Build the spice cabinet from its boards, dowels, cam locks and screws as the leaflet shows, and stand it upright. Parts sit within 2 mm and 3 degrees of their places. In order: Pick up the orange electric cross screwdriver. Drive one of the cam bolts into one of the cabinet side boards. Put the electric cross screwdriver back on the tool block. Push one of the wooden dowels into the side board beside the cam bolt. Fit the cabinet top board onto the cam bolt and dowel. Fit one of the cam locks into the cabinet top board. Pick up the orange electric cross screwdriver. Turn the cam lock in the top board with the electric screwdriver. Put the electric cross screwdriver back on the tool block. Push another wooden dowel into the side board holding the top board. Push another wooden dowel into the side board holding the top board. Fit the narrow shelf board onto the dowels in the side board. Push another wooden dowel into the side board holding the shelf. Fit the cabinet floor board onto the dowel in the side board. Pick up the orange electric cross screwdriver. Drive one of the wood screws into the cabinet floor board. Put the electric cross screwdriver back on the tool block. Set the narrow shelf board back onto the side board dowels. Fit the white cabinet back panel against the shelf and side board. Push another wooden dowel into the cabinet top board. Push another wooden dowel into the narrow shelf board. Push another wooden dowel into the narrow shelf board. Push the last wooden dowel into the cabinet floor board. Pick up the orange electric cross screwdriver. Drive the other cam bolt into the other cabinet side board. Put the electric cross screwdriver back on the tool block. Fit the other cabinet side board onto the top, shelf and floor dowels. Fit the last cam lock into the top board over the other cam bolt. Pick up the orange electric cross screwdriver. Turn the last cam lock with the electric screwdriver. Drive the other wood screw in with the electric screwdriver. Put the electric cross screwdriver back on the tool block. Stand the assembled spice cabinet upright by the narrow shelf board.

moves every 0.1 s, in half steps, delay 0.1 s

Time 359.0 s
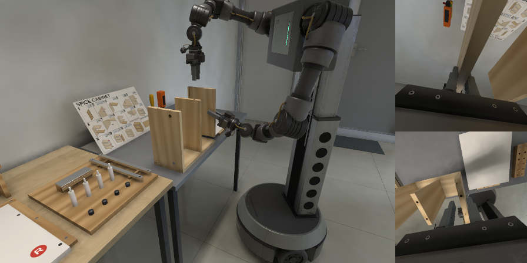C524 R500550526500600500547500588028e525461578 L516590517418465545452500412016e591580438

hold
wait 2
L500498502
hold
hold
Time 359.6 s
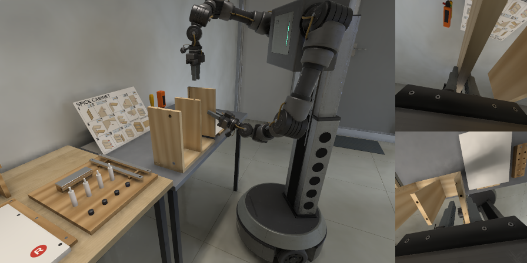C524 R500550526500600500547500588028e525461579 L516590517418465545452500412016e591580438

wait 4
L500502500
L500508500
L502510502
L502510502
